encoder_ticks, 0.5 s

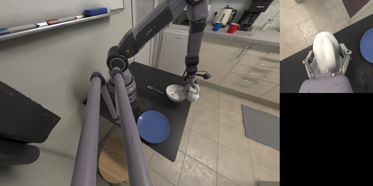R joints 5 47 117 -72 27 119, 404 -125 128, 8 -45 -89, -84 -51 18, 73. Camera -1 -424 565, 16 65 -75, 97 -25 0
2108,2577,3378,1231,2360,3402,73

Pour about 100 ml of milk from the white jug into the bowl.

2070,2590,3406,1079,2423,3598,63
